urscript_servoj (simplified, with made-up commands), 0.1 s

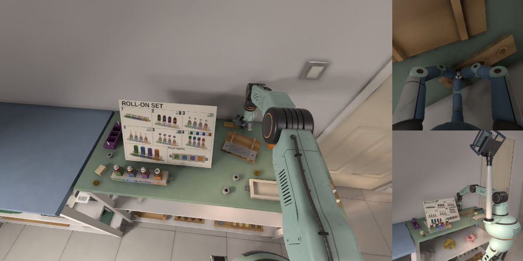R joints -2 74 41 0 59 -22, 691 23 813, 3 0 -100, 92 40 3, 11, tips 0 -13 132, 13 8 131, -11 6 132. Torso joints 316. Base. Camera 44 218 1562, 62 7 -78, 11 -99 0
servoj([-0.0304, 1.2877, 0.7231, 0.0020, 1.0248, -0.3798])
rq_move(236)
set_thumb([0.000, -0.013, 0.132])
set_index([0.013, 0.008, 0.131])
set_middle([-0.011, 0.006, 0.132])
set_torso([0.316])
set_base([0.000, 0.000, 0.0000])

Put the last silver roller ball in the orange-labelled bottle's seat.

servoj([-0.0311, 1.2666, 0.7383, 0.0006, 1.0308, -0.3781])
rq_move(242)
set_thumb([0.000, -0.012, 0.131])
set_index([0.011, 0.007, 0.131])
set_middle([-0.009, 0.006, 0.131])
